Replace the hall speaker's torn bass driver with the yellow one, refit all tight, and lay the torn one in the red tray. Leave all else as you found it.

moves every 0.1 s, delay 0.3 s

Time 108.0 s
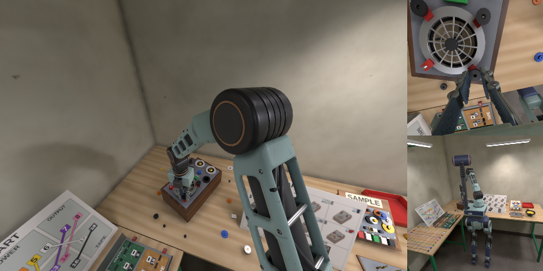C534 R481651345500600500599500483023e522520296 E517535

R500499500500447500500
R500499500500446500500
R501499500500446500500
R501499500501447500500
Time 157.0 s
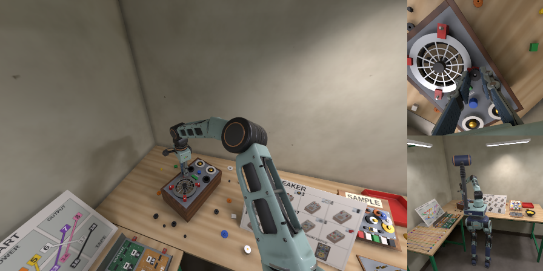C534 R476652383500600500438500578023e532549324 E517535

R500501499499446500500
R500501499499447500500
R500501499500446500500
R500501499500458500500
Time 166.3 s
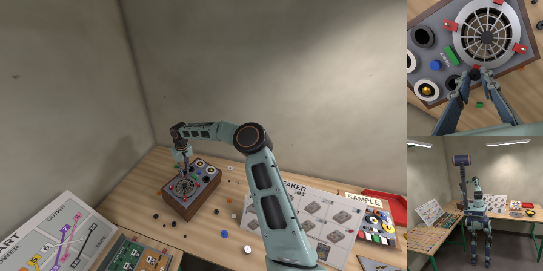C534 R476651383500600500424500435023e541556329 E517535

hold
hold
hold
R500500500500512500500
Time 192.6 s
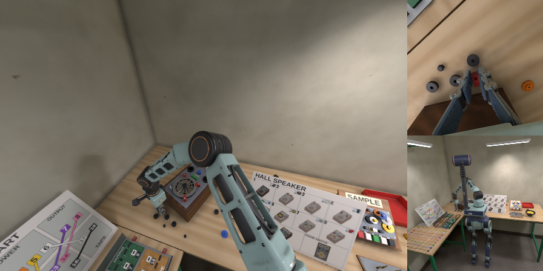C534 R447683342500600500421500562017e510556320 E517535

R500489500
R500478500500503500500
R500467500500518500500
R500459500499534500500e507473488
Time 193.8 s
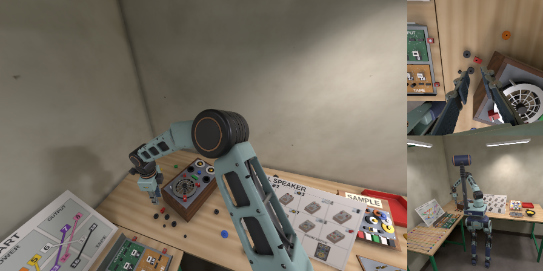C534 R448652342500600500500500600027e514533307 E517535

R544501501499547500500
R541502501499544500500
R531506501500536499500
R521510501500528499500
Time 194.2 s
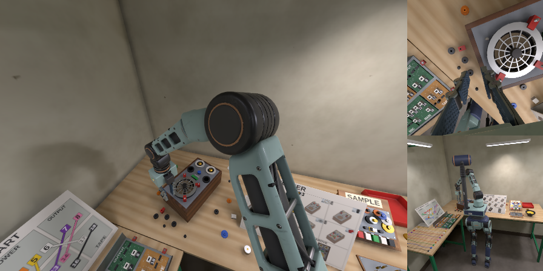C534 R464645343499600501568500573027e521522298 E517535

R510508500500516499500
R503502500500506500500
hold
R500500500
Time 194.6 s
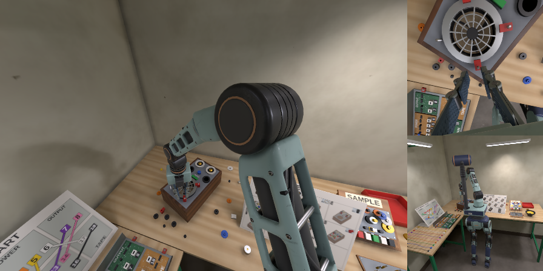C534 R480647343500600500599500517027e524518294 E517535

R500502500
R501509499
R501516499500501500500
R501518499
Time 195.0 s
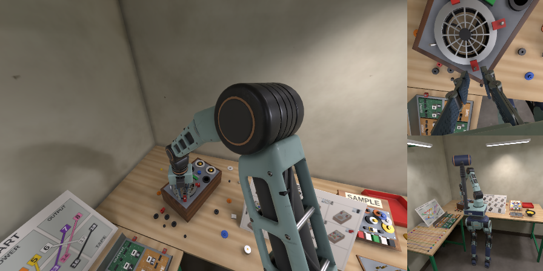C534 R481648343499600500599501511027e524518294 E517535

R500516500
R500510500
hold
hold
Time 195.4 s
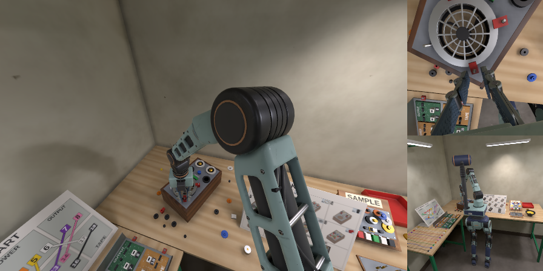C534 R481653343500600500599500511027e522521297 E517535

hold
hold
R500500500500500500484
hold
hold
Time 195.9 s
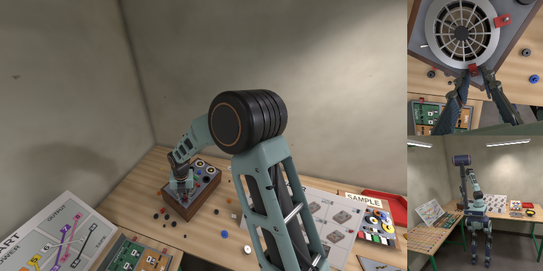C534 R481656343499600500599501511027e521522298 E517535

hold
R500496500
R500489500500500500495
R500482500
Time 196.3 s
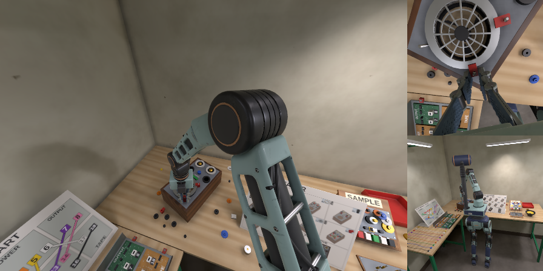C534 R481656343499600500599501511015e521522298 E517535

R500478500
R500482499
R500491500
hold
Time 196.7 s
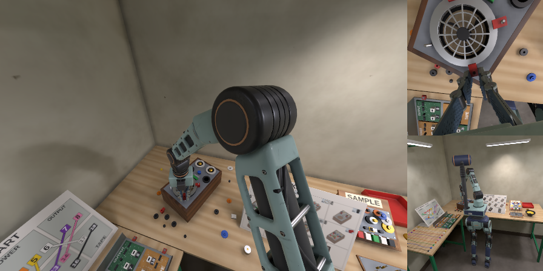C534 R481650343499600501599501511015e523520296 E517535

hold
hold
R498493493500497500500
R495487485500494500500
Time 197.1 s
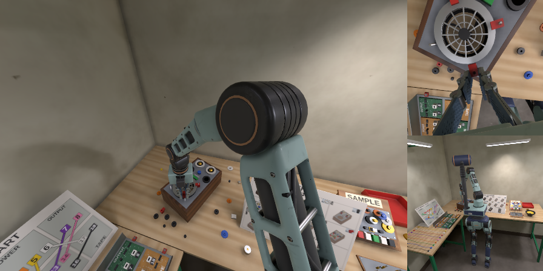C534 R481647343499600500599500511015e524518293 E517535

R492489474500489499500
R488496465500483499500
R486505459499479500500
R486513459499478500500
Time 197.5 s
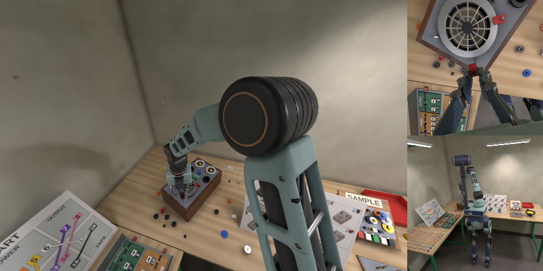C534 R480644340499600500599501515015e525516291 E517535

R490527470499478500500
R494540483500478500500
R498547494500478500500
R500548498500478500500
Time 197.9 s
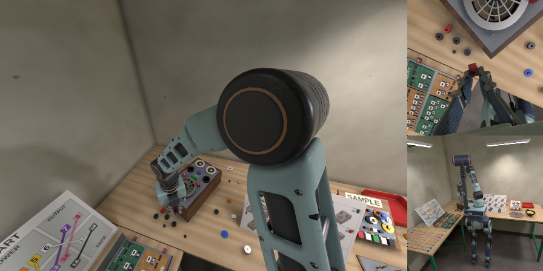C534 R474647322500600500588500547015e524513285 E517535

R500544500500482501500
R500540500500487501500
R500534500501493500500
R500527501
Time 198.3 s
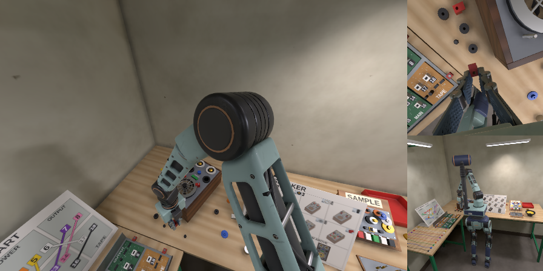C534 R474667319500600500569500573015e516522295 E517535

R500519500
R500514500
R500507500
hold
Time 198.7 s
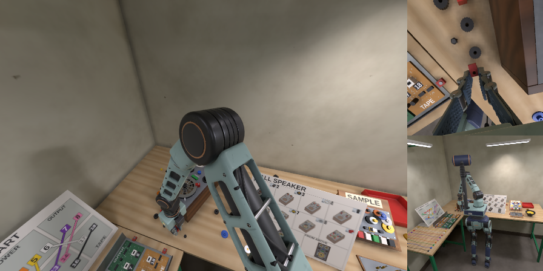C534 R474681319500600500562500579015e509531302 E517535

hold
R500501500500500500512
hold
hold
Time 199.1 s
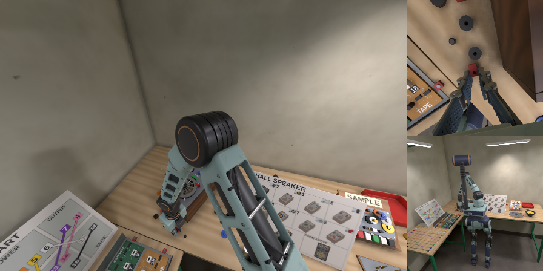C534 R474683319500600500562500578015e506533303 E517535

hold
hold
hold
R500494500
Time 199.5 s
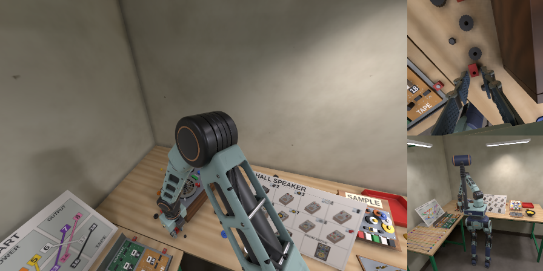C534 R474683319500600500562500579027e506534303 E517535

R500484500
R500472500500497500500
R500462500499493500500
R500454500499489500500
R500449500500486500500
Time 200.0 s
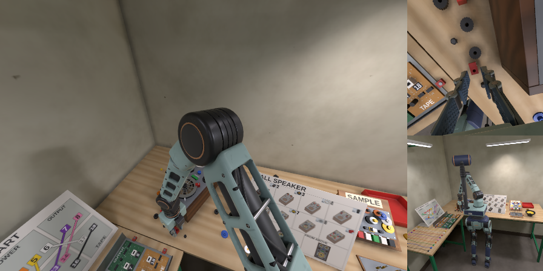C534 R474679319500600501562500579027e508531302 E517535

R503449504500485500500
R507451512499485500500
R513463524499486500500
R520480537499486500500
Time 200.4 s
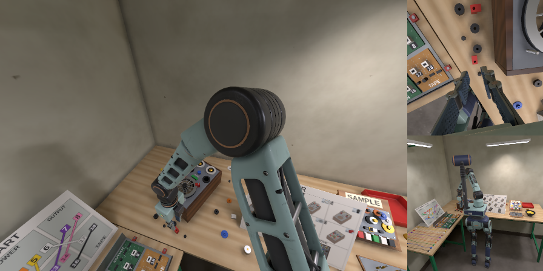C534 R474658319499600501547500588027e520520295 E517535

R525493545500485499500
R527499548500485499500
R527500548500485500500e521514523
R527500547500485500500e522516523
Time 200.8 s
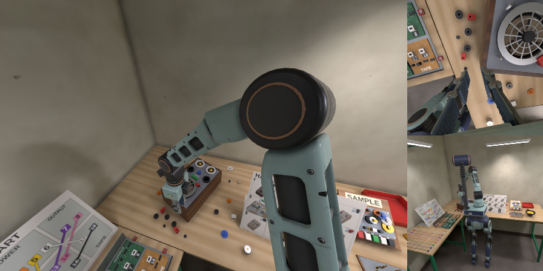C534 R479645329499600500529500596027e532515292 E517535

R526501545501486500500
R522502540501488500500
R519504533501489499500
R514508524501491500500
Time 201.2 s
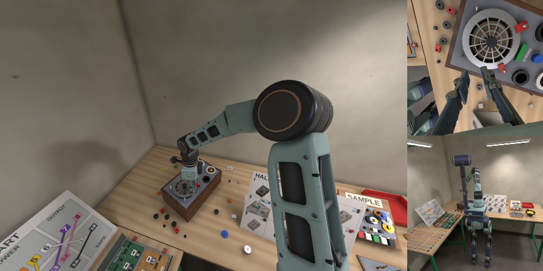C534 R492644352500600499504501600027e541521302 E517535

R507509514501494500500
hold
R500501501
hold
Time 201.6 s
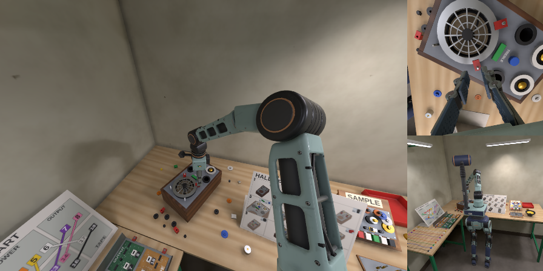C534 R498646364500600500490500599027e546527309 E517535

hold
R500508500500501500500
R499516501
R499519501500501500500
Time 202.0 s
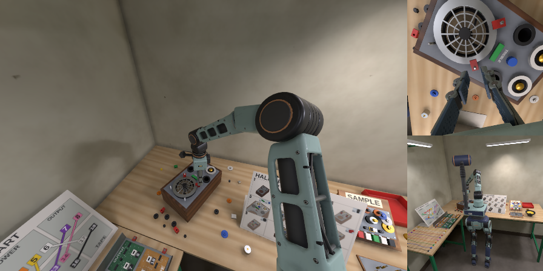C534 R499648366500600500488500599027e546528310 E517535

R499516500
R500509499
hold
hold
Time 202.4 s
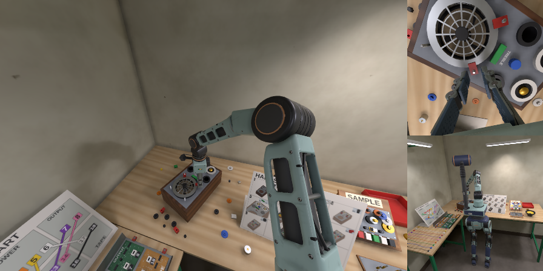C534 R499654366500600500489500599027e546531313 E517535

R500500500500500500484
hold
hold
hold
R500499500
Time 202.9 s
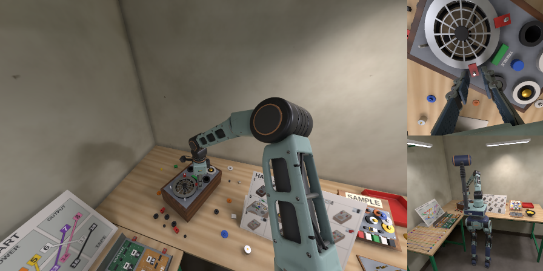C534 R499655366500600500489500599027e545532313 E517535

R500493500
R500486500500500500495
R500480500
R500478500
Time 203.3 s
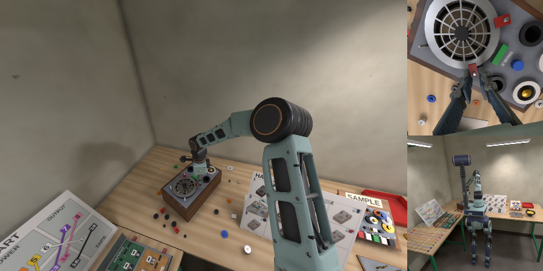C534 R499655366500600500489500599015e545532313 E517535

R500485500
hold
hold
hold
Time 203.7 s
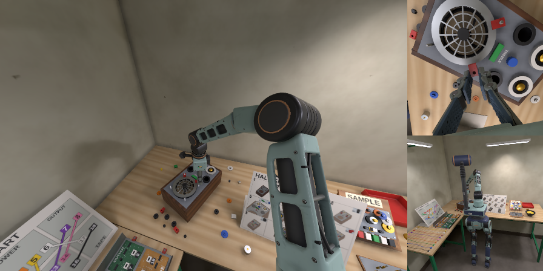C534 R499648366500600500489500599015e546528310 E517535

R505493496500502500500
R511488490500506500500
R520489482500511500500
R528496476499516500500
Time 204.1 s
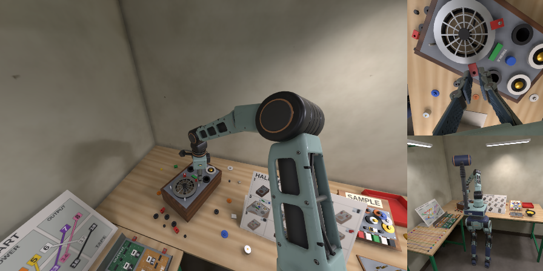C534 R499646366500600500489500599015e546528310 E517535

R532505472499520500500
R531513473499522500500
R523527480500522500500
R514540489500522500500
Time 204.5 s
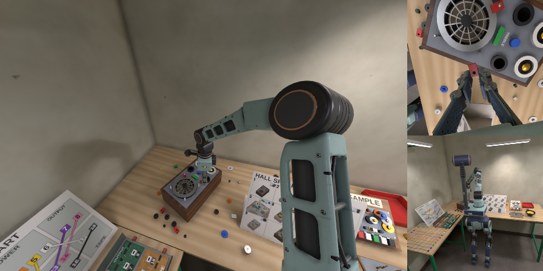C534 R507643359500600500505500600015e550521302 E517535

R505546496499521499500
R501547499500520499500
R500544500501517500500
R500539499501513500500
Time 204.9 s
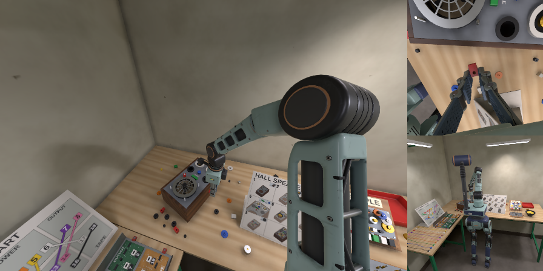C534 R517654350499600500538500593015e550519300 E517535

R500533500500507500500
R500527500
R500520500
R500513500
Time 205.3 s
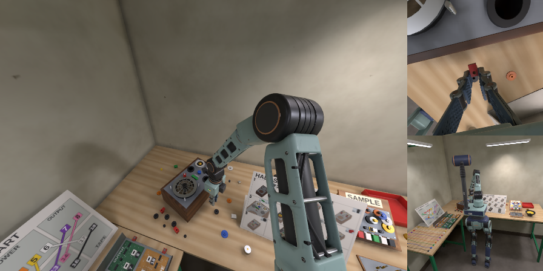C534 R518673350500600500560500580015e544529311 E517535

R500506500
R500502500
hold
hold
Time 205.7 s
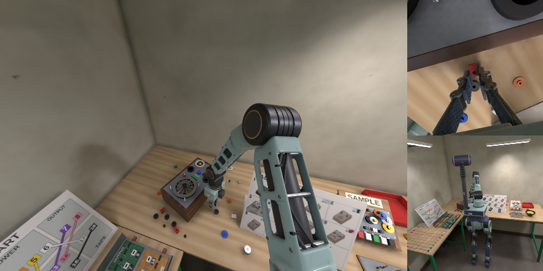C534 R518683350500600500562500579015e541535316 E517535

R500501500500500500513
hold
hold
hold
R500494500
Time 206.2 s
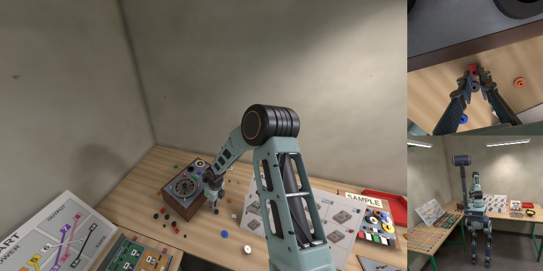C534 R518683350500600500562500579018e541535316 E517535

R500483500
R500471500500503500500
R500461500500508500500
R500454500500511500500
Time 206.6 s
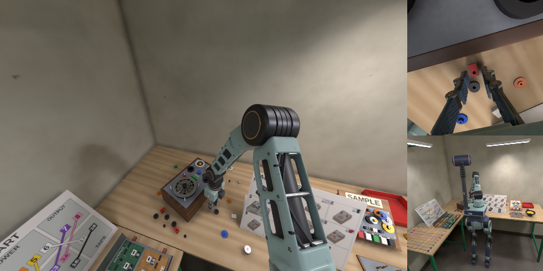C534 R518682350500600500562500579028e541535316 E517535

R499449500500513500500
R495449503499514500500
R489452509499515500500
R478463519499515500500
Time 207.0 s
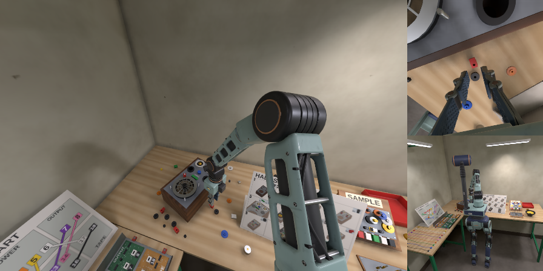C534 R518666350500600501569500572028e544524306 E517535

R466480528500515500500
R460494533500514500500
R458499535500514500500
R459500534500515500500
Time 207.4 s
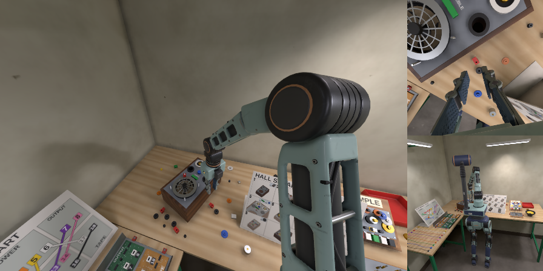C534 R513646354500600500583500555028e543517297 E517535

R458500534500515501500
R460501533501514501500
R464501530501512500500
R470503525501510500500
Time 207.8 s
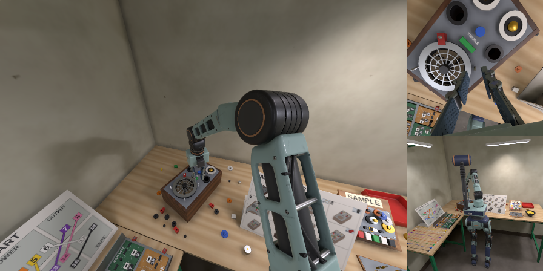C534 R495644368501600499593500535028e532526306 E517535

R479508518501508500500
R488509511501506501500
R495505505501503501500
hold
